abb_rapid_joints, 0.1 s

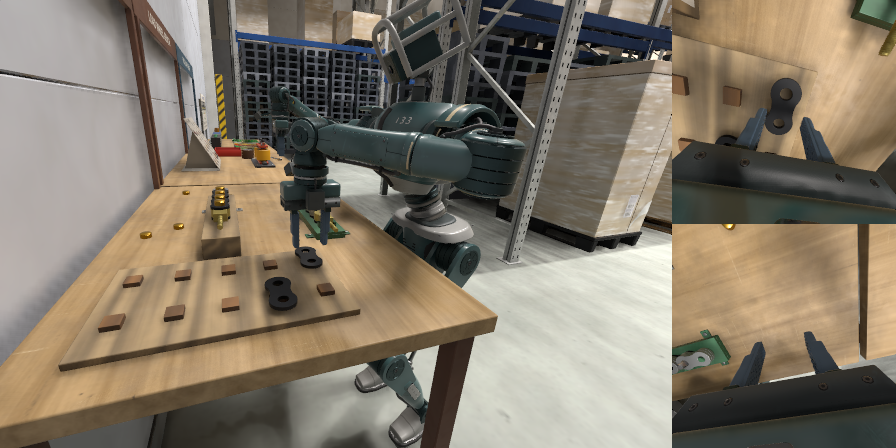R joints 131 96 -105 117 -81 115 34, 301 -451 164, 1 1 -100, -19 -98 -1, 55. L joints 88 48 -84 106 -90 95 -39, 446 201 64, -1 0 -100, -99 13 1, 48. Torso joints 330. Base. Camera 674 740 307, -44 -83 -33, -89 46 4
T_ROB_R: MoveAbsJ [130.9,96.4,-104.6,116.6,-81.3,114.5,34.1], vmax, fine, tool0;
T_ROB_R: g_MoveTo 55.5;
T_ROB_L: MoveAbsJ [87.6,47.8,-83.9,106.0,-89.9,94.7,-39.2], vmax, fine, tool0;
T_ROB_L: g_MoveTo 48.2;
Set_torso [330.1];
Set_base [0.0,0.0,0.0];

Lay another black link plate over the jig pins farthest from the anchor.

T_ROB_L: MoveAbsJ [87.3,47.7,-84.1,105.9,-90.3,94.3,-39.2], vmax, fine, tool0;
Set_base [-0.1,-0.1,0.0];
